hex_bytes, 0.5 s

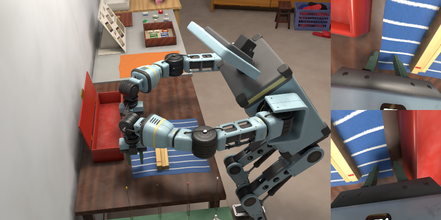R -212 1117 1431, 1 100 0, -100 1 -6, 42. L -187 1119 1177, 1 100 0, 100 -1 8, 42. Base. Camera 1154, -3 59 81, 100 5 0

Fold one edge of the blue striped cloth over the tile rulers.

7FD8178808008008009DC8077E78898008008009DD800800800
